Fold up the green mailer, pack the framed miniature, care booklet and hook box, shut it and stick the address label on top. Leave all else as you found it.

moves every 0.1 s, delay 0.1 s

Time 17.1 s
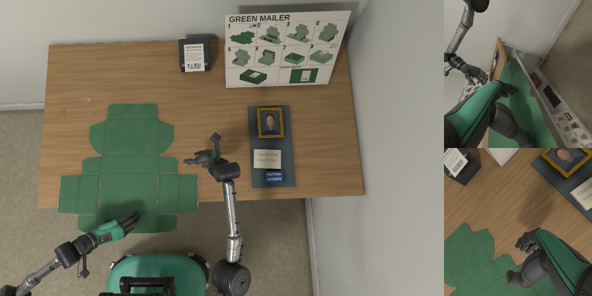C580 R477754286413550505548579540052t515513624i521580625m504580625r488581622l473583609e508735191 L409780230500587550400503494096t515513623i521394624m504394625r487393622l472396602e322768162

R491512507493505513500 L500508500t501499500
R486516504496502513500 L500507501
R483520502498499512500
R482521501500498511500 L500502500
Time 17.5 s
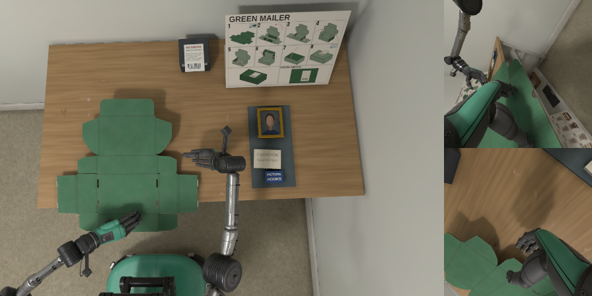C580 R473758290405531508532591525053t515513624i521580625m504580625r488581622l473583609e502734195 L409784230500587550400503494096t514513623i521394624m504394625r487393622l472396602e321769161

R484517500501498509500 Lt502499501
R488513499500498507500
R494507500500499504500 Lt502498501
hold
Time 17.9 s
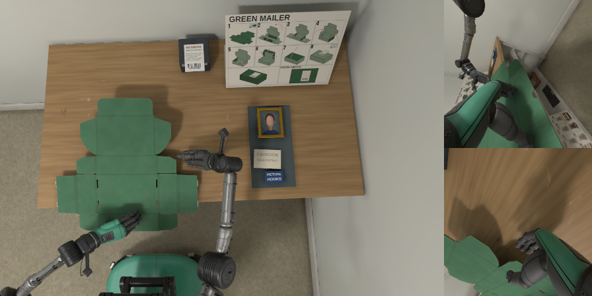C580 R466765290402518505518595526053t515513624i521580625m504580625r488581622l473583609e498738196 L409784230500586550400503494096t514513623i521394624m504394625r487393622l472396602e321769161

R500500500 Lt502498500
Lt503499500
hold
hold
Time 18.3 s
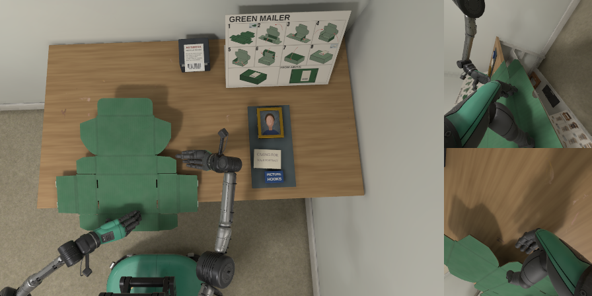C580 R466766290401516504517595526053t515513624i521580625m504580625r488581622l473583609e498738196 L409784230500587550400503494096t515512623i521394624m504394625r487393622l472396602e321769161

R500499500 Lt502498500
R500498499
Lt502497501
Lt503496501
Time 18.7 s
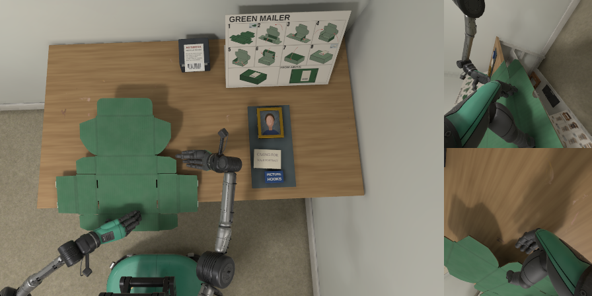C580 R466765290401517504517595526053t515513624i521580625m504580625r488581622l473583609e498738196 L409784230500587550400503494096t516512622i521394624m504394625r487393622l472396602e321769161

Lt502495502
hold
Lt500497501
Lt500498500
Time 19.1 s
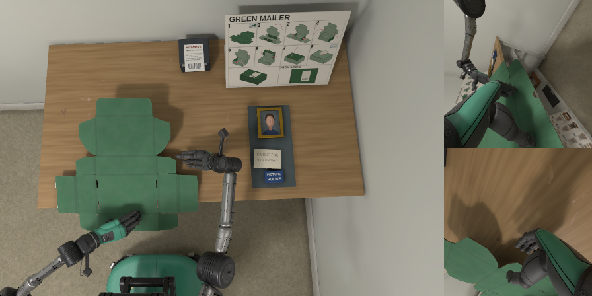C580 R466765290401517505517595526053t515513624i521580625m504580625r488581622l473583609e498738196 L409784230500587550400503494096t517510623i521394624m504394625r487393622l472396602e321769161

hold
Lt500499500
Lt499498500
hold
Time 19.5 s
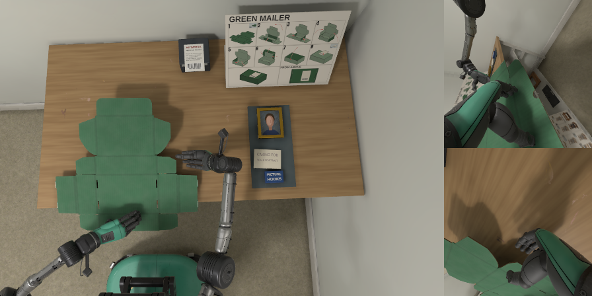C580 R466765290401517504517595526053t515513624i521580625m504580625r488581622l473583609e498738196 L409784230500587550400503494096t517509623i521394624m504394625r487393622l472396602e321769161

R491500500
R479500500
R471500500
R470500501
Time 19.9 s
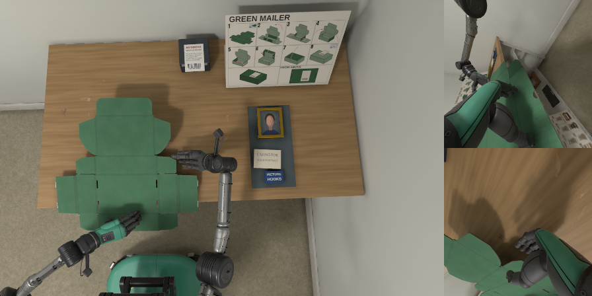C580 R460765290401517504517595526053t515513624i521580625m504580625r488581622l473583609e497740196 L409784230500587550400503494096t516509623i521394624m504394625r487393622l472396602e321769161

R470500500e494504501 Lt499499500
R470500500e494504501
R471499500 L500499500
R471500500 L500497500
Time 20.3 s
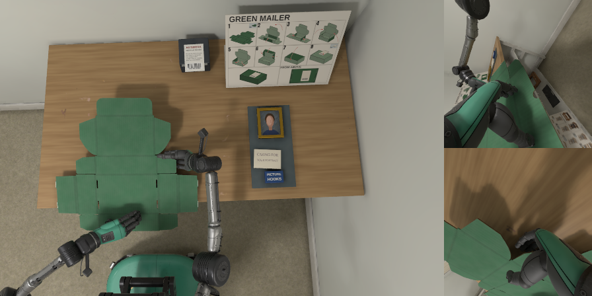C580 R448765290402517504517595526053t515513624i521580625m504580625r488581622l473583609e494742196 L409784230500587550400503494096t515509623i521394624m504394625r487393622l472396602e321769161

R480499500 L500494500
L501493500
L501488501499500500500
L500484504498500500500t500502501
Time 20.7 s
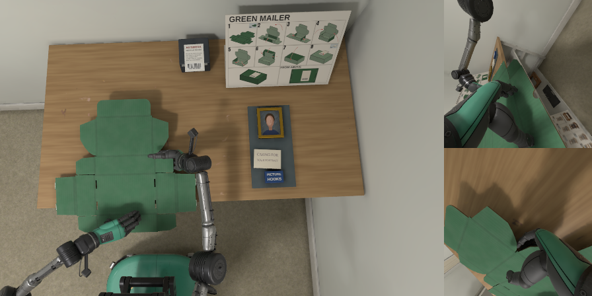C580 R441765290402517504517595526053t515513624i521580625m504580625r488581622l473583609e491743196 L409782230500587550400503494096t515508623i521394624m504394625r487393622l472396602e321769162

L497482518492500500500t500503500e511495522
L493482533485500500500t500503500
L492483542481501499500
L492486544479501499500
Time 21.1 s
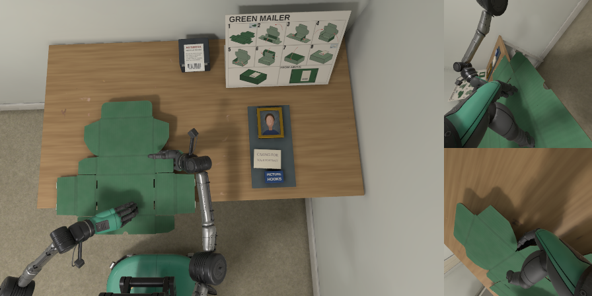C580 R441765290402517505517595526053t515513624i521581625m504580625r488581622l473583609e491743196 L408775239500593537400502494096t515511623i521394624m504394625r487393622l472396602e326766171

L495496538477501500500
L498508529475500500500
L499516517480500500500
L499517508488500499500
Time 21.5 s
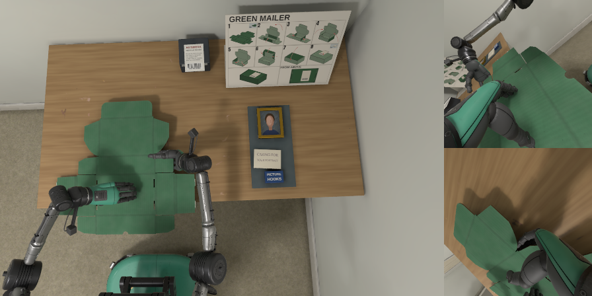C580 R441765290402517505517595526053t515513624i521581625m504580625r488581622l473583609e491743196 L406775252501600503400501494096t515512623i521394624m504394625r487393622l472396602e337757187

Ri500499500 L499516503493500500500
L499517501494500501500
Ri500497500 L500516500
Ri500496500
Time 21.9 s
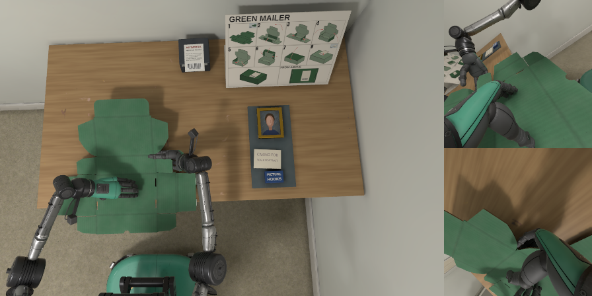C580 R441766290402517505517595526055t515513624i521583625m504583626r487583622l473583609e491743196 L406779253503600493400503495096t515512623i521394624m504393624r487393622l472396602e341755190

Rm500497500 L499512499498499503500m499500502
Ri500495500r500497500
Rm500496500r500496500
Ri500494499m500495499 Lm499500502
